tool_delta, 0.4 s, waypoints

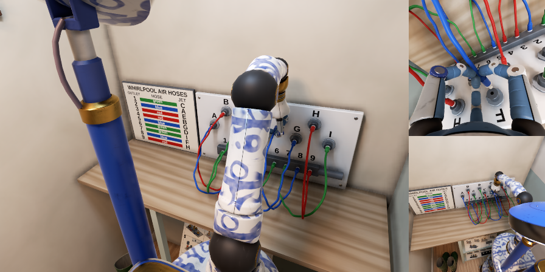R 224 507 861, 8 99 14, -10 -13 99, 5, tips 0 -10 133, 12 5 133, -8 3 133. Base. Camera 1655, -4 50 86, 100 7 0

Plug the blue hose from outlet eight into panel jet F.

R490513502501499506495t500505497i490496495m509497494
